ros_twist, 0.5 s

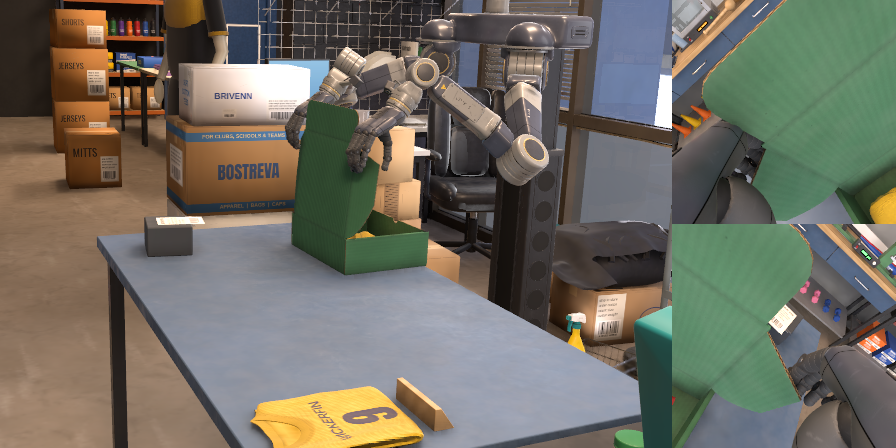R 536 -82 1057, 0 0 -100, 100 -1 0, 61, tips 15 9 124, 21 85 125, 4 84 125, -13 85 121, -27 87 109. L 540 268 1057, 1 0 -100, -100 1 -1, 60, tips 15 -9 124, 21 -84 125, 4 -84 125, -13 -85 122, -27 -86 109. Base. Camera 1442 1994 1385, -42 -88 -23, -91 42 3

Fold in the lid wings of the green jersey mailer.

right_twist: {linear: {x: -0.002, y: 0.009, z: -0.001}, angular: {x: 0.00, y: 0.00, z: 0.00}}
right_gripper: {position: 0.061}
right_thumb: {thumb_x: 0.000, thumb_y: 0.000, thumb_z: 0.000}
right_index: {index_x: 0.000, index_y: 0.000, index_z: 0.000}
right_middle: {middle_x: 0.000, middle_y: 0.000, middle_z: 0.000}
right_ring: {ring_x: 0.000, ring_y: 0.000, ring_z: 0.000}
right_little: {little_x: 0.000, little_y: 0.000, little_z: 0.000}
left_twist: {linear: {x: -0.002, y: -0.008, z: 0.002}, angular: {x: 0.00, y: 0.00, z: 0.00}}
left_gripper: {position: 0.060}
left_thumb: {thumb_x: 0.000, thumb_y: 0.000, thumb_z: 0.000}
left_index: {index_x: 0.000, index_y: 0.000, index_z: 0.000}
left_middle: {middle_x: 0.000, middle_y: 0.000, middle_z: 0.000}
left_ring: {ring_x: 0.000, ring_y: 0.000, ring_z: 0.000}
left_little: {little_x: 0.000, little_y: 0.000, little_z: 0.000}
cmd_vel: {linear: {x: 0.000, y: 0.000}, angular: {z: 0.000}}
